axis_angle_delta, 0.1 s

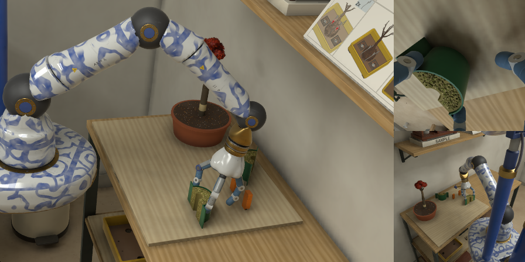R 538 15 60, -23 -9 -97, 77 -63 -12, 95, tips 0 -56 147, 48 28 147, -48 28 147. Base. Camera 440 -1360 1071, 2 86 -51, 99 6 14

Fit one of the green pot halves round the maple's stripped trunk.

position: 0.0 0.0 0.0; gripper: 9.0; thumb: 0.0 0.7 0.0; index: 0.1 0.0 0.0; middle: 0.4 -0.3 0.0
